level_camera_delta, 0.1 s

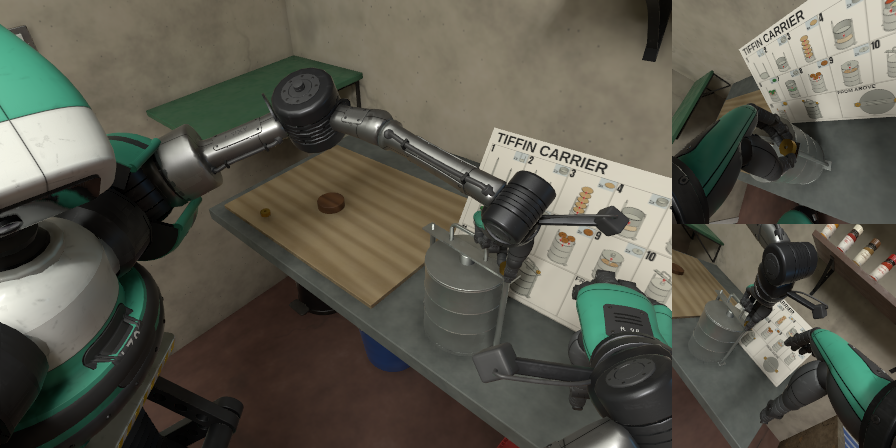R 222 429 319, 14 92 36, 34 -39 86, 96, tips 15 -12 123, 21 106 124, 4 106 125, -13 107 122, -28 104 102. L 211 501 520, 1 100 4, -25 4 -97, 17, tips 16 -31 124, 24 -64 125, 6 -62 125, -10 -40 61, -21 -39 55. Base. Camera 706, -6 60 80, 99 10 0

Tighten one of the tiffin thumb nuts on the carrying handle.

R500499501500500500500t500500500i500500500r500500500 L499499502500558501485t501480493i498511497m500511496r500500498l500500498 B500500500
